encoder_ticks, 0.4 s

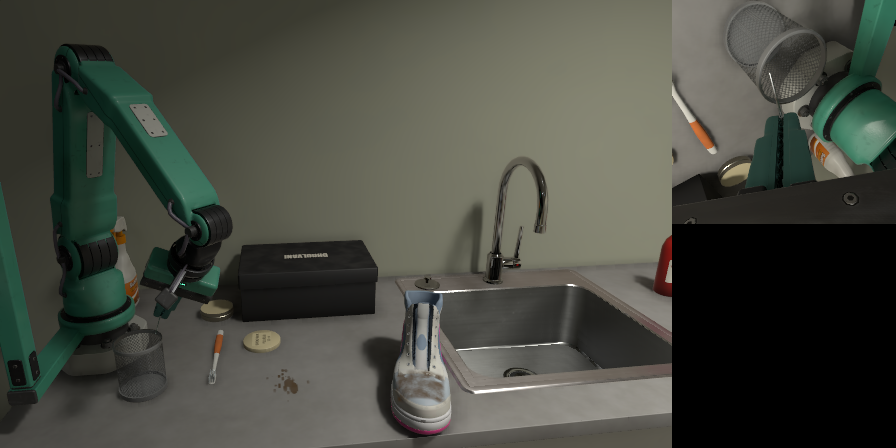R joints 41 9 126 82 -133, 160 -137 155, -46 39 -80, -89 -14 44, 2. Camera 354 -912 542, 13 95 -30, 99 -14 0
2510,2151,3483,2980,535,2

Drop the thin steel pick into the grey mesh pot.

2623,2172,3523,2981,295,0
